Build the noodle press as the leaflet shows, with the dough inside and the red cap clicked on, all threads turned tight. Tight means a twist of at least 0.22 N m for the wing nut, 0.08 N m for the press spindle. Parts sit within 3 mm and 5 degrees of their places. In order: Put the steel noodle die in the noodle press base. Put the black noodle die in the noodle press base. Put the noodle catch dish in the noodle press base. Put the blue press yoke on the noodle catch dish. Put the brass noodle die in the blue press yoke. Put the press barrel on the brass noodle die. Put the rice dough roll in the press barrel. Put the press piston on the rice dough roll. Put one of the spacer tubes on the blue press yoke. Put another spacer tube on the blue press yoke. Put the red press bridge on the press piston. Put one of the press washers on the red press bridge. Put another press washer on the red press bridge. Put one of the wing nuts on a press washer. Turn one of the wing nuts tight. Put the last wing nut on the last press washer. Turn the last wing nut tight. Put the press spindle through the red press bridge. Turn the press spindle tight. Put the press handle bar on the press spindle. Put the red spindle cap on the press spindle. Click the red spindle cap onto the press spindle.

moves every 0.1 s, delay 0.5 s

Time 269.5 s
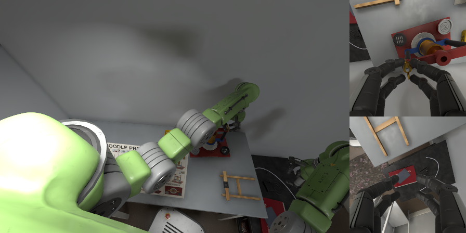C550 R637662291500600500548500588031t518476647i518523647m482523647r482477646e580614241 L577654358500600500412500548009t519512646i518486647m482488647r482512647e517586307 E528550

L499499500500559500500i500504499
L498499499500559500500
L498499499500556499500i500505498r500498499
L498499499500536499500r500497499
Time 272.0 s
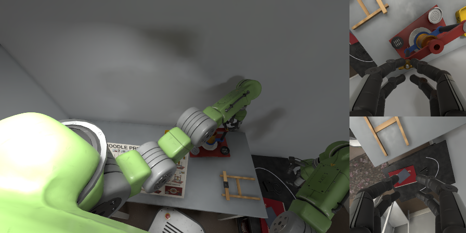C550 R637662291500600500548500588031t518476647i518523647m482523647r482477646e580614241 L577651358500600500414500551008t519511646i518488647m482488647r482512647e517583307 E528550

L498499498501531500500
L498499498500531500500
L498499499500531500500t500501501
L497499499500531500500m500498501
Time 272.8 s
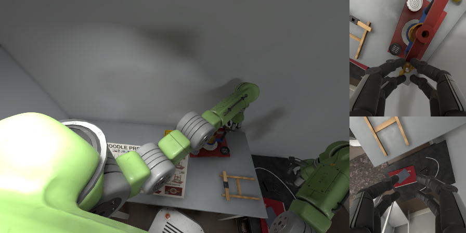C550 R637662291500600500548500588031t518476647i518523647m482523647r482477646e580614241 L577653357500600500470500595007t519511646i518488647m482490646r482512647e517588307 E528550

hold
L497499499500501500500t498502501
L497499499500510500500m500495501
L497500499500519500500
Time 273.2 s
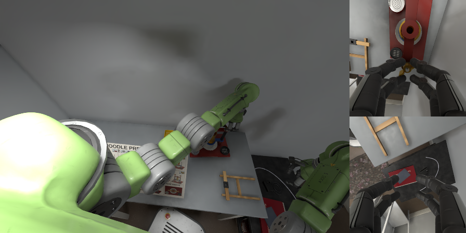C550 R637662291500600500548500588031t518476647i518523647m482523647r482477646e579614241 L577653358500600500497500600007t519511647i518488647m482490646r482512647e517589307 E528550

L498500499500524500500m500495501
L498500499500524500500
L498500499500516500500
Lm500494502
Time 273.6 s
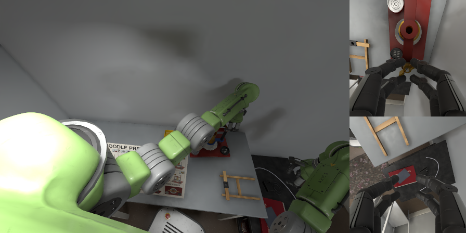C550 R637662291500600500548500588031t518476647i518523647m482523647r482477646e580614241 L577653358500600500502500600008t518512647i518488647m482489646r482512647e517590307 E528550

hold
Lt499502501
L497500499500502500500m500494502
L497500499500508500500t499503501
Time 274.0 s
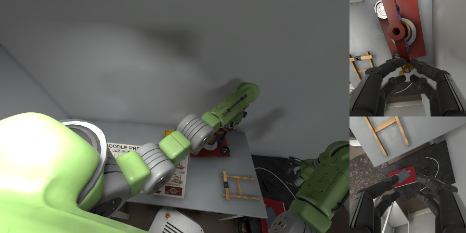C550 R637662291500600500548500588031t518476647i518523647m482523647r482477646e580614241 L577654358500600500531500595008t518512647i518488647m482489646r482512647e517591307 E528550

L497500499500514500500
L497500499500518500500m500493502
L497500499500517500500
L497500499500511500500
hold
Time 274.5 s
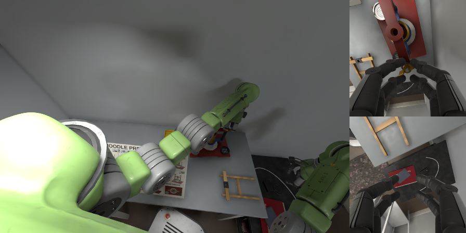C550 R637662291500600500548500588031t518476647i518523647m482523647r482477646e580614241 L577654358500600500533500594008t519511647i518488647m482489646r482512647e517591307 E528550

Lm500492503
Lt498503500
L497499499500500500500t498506500i500497500m500489503r500502500
L497499499500486500500t498512500i500492500m500482502r500508500
